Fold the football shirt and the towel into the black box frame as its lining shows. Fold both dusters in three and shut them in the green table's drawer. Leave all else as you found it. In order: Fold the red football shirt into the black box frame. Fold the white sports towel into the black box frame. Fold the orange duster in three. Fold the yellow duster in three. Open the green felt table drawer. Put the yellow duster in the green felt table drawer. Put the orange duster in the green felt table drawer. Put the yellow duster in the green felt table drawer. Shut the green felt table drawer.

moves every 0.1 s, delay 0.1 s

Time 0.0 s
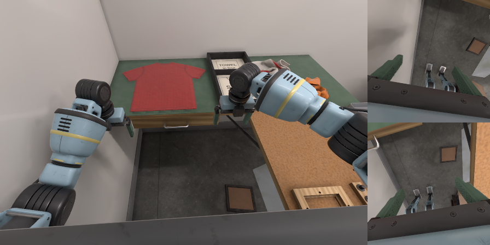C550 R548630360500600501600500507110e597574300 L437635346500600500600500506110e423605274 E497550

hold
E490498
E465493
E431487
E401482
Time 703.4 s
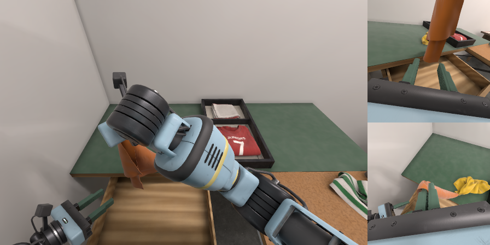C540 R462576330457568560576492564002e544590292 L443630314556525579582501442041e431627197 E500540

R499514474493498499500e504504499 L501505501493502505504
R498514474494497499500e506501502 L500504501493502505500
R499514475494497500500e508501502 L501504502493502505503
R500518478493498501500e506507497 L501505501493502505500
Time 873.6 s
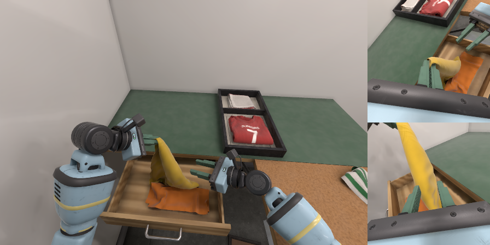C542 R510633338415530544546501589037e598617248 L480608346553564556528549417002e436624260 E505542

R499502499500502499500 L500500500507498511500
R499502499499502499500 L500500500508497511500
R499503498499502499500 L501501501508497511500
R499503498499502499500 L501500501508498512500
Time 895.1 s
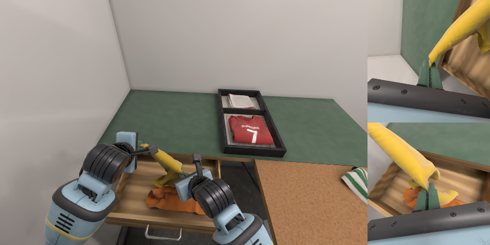C542 R499637332461565566586501551003e562628236 L463613346506562578495578438002e423625253 E505542

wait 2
R502502501500499500500 L507501504500502500500
R505504501 L513502508500504500500
R507505502500499500500 L516503510500505500500
R506505502 L516503510500505500500
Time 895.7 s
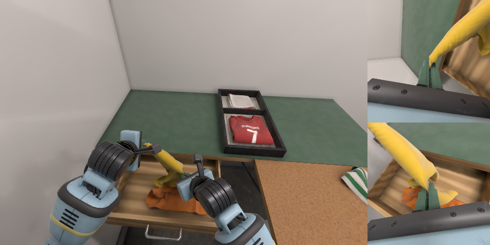C542 R500639333460565565585501552003e564628237 L467614349510562578492578439002e424624256 E505542

R505504502500499500500 L516503509500504500500e509499507
R505504502 L516503509500504500500e509499506
R506505502500499500500 L516503509500505500500e507498507
R506505502500498500500 L515503509500505500500
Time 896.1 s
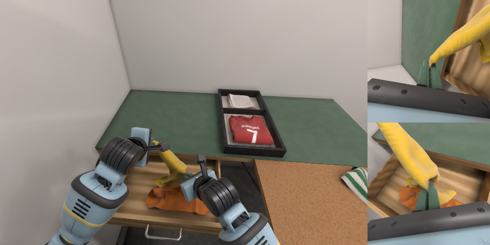C542 R503641334459565564585501553003e567628237 L474615354515562577487578439002e428623259 E505542

R506505502 L515503509500505499500
R505504501500499500500 L516502510500505499500
R505504501500499500500 L516503510500504500500
R505504502500499500500 L516503509500504500500
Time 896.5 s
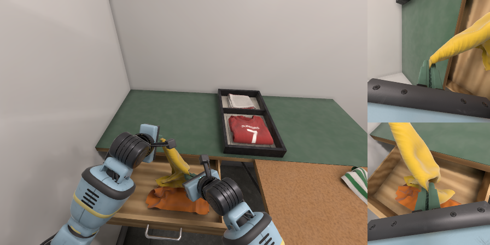C542 R505642334458565564584500555003e569628237 L481616357520562576484578440002e430622262 E505542

R506504502500499500500 L515502509501505500500
R506505502500499500500 L515503509500505500500
R505505501500499500500 L515503509500504500500
R506505502500499500500 L516503509500504500500
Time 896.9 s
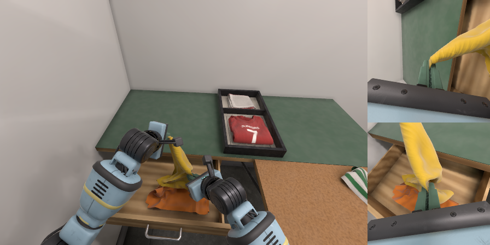C542 R507644335457565563583501556003e572628237 L487618361525562574480578441002e432621266 E505542

R506504502500498500500 L516503510500505499500
R505504502 L516502510500505499500
R505505502500499500500 L515502509500505500500
R505504501 L514502508500504500500
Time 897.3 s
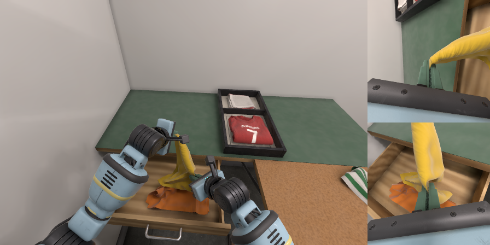C542 R510647336456565562582501558003e575627238 L495619366531562572476579443002e435618271 E505542

R504502501 L509502505
L503501502501501500500
L500500500
hold
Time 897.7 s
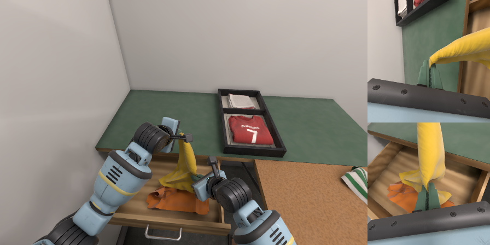C542 R511647336456565562582501558003e576627238 L497620368533561572475579444002e436617272 E505542

hold
hold
hold
hold
